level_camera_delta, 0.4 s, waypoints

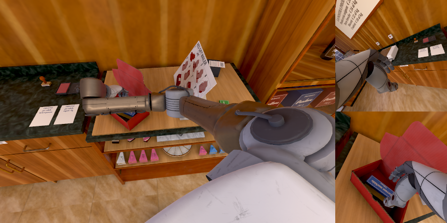R -261 591 560, 1 100 4, 37 -4 93, 60, tips 12 13 134, 25 89 136, 7 89 135, -12 90 131. L -663 323 62, -13 98 17, 65 21 -73, 40, tips 14 -22 134, 25 -79 136, 6 -78 135, -11 -79 132. Base. Head -36 50. Camera 724, 0 76 65, 100 0 0

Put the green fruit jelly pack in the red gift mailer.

R540490420500450500532t497483500i500517500m500517500r500517500 L501499500500500500501t499500500i499500500m500500500r500500500 B500500500
